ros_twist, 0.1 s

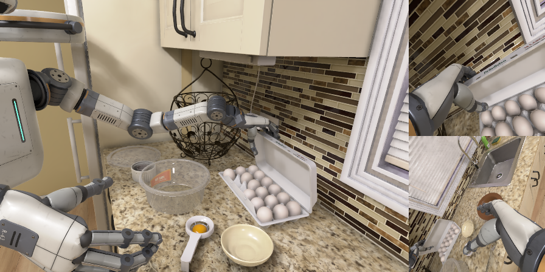R 513 -95 260, 26 92 -28, 88 -35 -34, 96, tips 15 -12 123, 21 106 124, 4 106 125, -13 107 122, -28 104 102. L 627 486 161, 35 24 -91, -67 -61 -42, 71, tips 15 -4 125, 21 -89 126, 4 -90 125, -13 -90 122, -28 -91 109. Camera 710 -327 477, -33 88 -34, 93 36 3

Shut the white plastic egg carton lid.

right_twist: {linear: {x: 0.000, y: 0.000, z: 0.000}, angular: {x: 0.00, y: 0.00, z: 0.00}}
right_gripper: {position: 0.096}
right_thumb: {thumb_x: 0.000, thumb_y: 0.000, thumb_z: 0.000}
right_index: {index_x: 0.000, index_y: 0.000, index_z: 0.000}
right_middle: {middle_x: 0.000, middle_y: 0.000, middle_z: 0.000}
right_ring: {ring_x: 0.000, ring_y: 0.000, ring_z: 0.000}
right_little: {little_x: 0.000, little_y: 0.000, little_z: 0.000}
left_twist: {linear: {x: -0.063, y: -0.182, z: -0.023}, angular: {x: -0.16, y: 0.17, z: -0.04}}
left_gripper: {position: 0.071}
left_thumb: {thumb_x: 0.000, thumb_y: 0.000, thumb_z: 0.000}
left_index: {index_x: 0.000, index_y: 0.000, index_z: 0.000}
left_middle: {middle_x: 0.000, middle_y: 0.000, middle_z: 0.000}
left_ring: {ring_x: 0.000, ring_y: 0.000, ring_z: 0.000}
left_little: {little_x: 0.000, little_y: 0.000, little_z: 0.000}
